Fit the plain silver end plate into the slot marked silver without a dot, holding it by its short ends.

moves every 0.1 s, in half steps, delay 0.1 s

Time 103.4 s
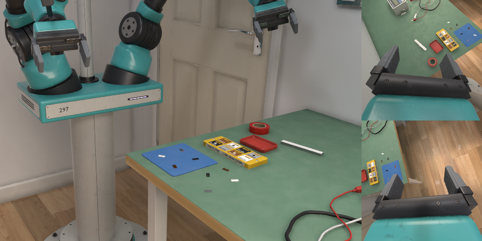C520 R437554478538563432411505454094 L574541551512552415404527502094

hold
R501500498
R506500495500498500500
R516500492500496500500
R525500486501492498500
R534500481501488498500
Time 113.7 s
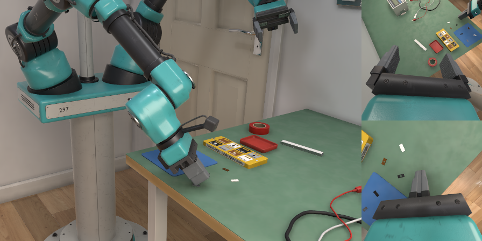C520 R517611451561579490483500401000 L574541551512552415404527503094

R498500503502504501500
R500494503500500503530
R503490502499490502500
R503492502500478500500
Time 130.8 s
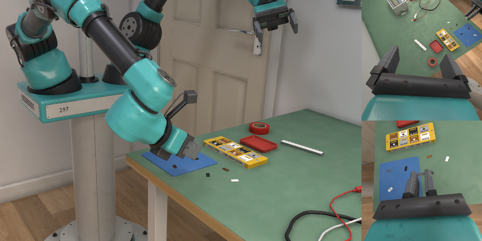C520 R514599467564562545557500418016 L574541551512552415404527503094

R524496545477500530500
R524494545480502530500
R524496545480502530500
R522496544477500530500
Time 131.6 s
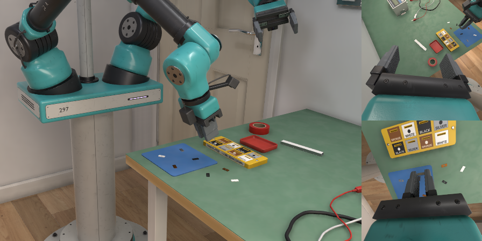C520 R524597487528594519557500418016 L574541551512552415404527502094

R527512538480502527500
R533522540481500526500
R536534535483500522500
R534540528484500521500
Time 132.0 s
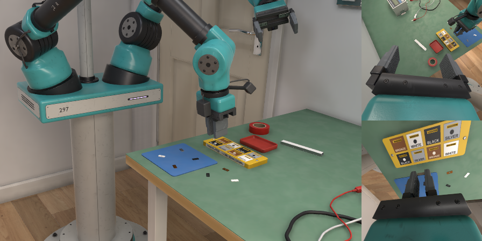C520 R531602495509599506556500417016 L574541551512552415404527502094

R527534520488500516500
R518524513492500511500
R508512506
hold
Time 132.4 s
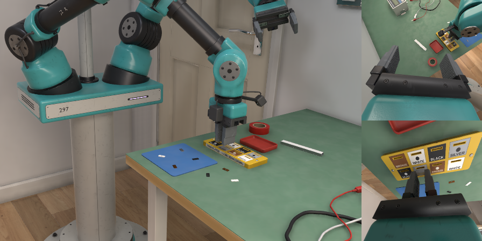C520 R535607498500600499557500418016 L574541551512552415404527502094

hold
R500500500500500500497
hold
R500500500500500500497
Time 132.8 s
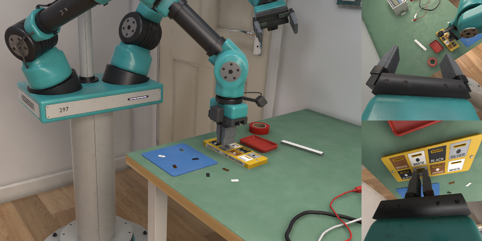C520 R535607498500600499557499418002 L574541551512552415404527502094

R500500500500500500497
hold
hold
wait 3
R500500500500500500528
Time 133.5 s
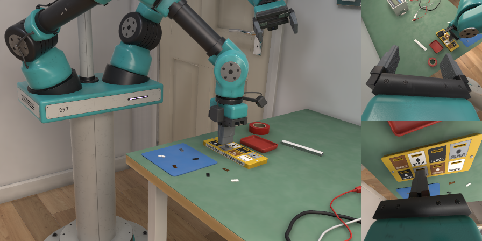C520 R535607498500600499557499418000 L574541551512552415404527503094

hold
hold
hold
hold
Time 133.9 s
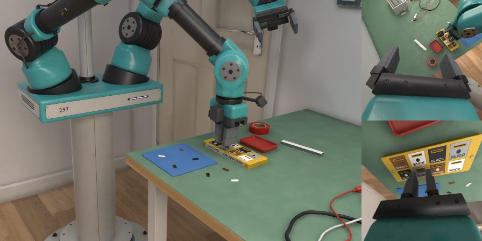C520 R535607498500600499557499418028 L574541551512552415404527502094

hold
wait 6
R500504500500500500494
R500506500
R500508500
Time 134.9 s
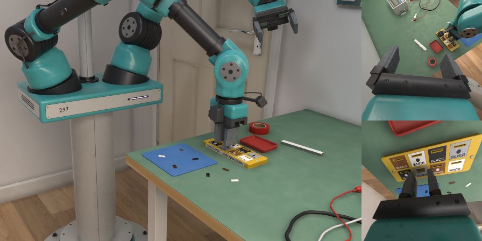C520 R535608498500600499557499418022 L574541551512552415404527502094

R500508500
R500508500
R500506500
R500504500
